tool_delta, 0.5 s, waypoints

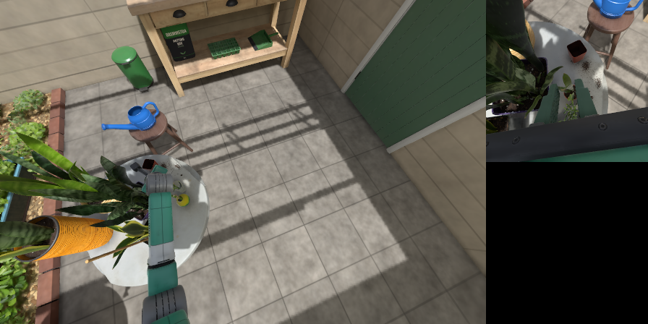R -408 698 202, -58 74 34, 39 -11 91, 25. Camera 1516, 0 93 36, 100 0 0

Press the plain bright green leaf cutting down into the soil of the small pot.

R497499501
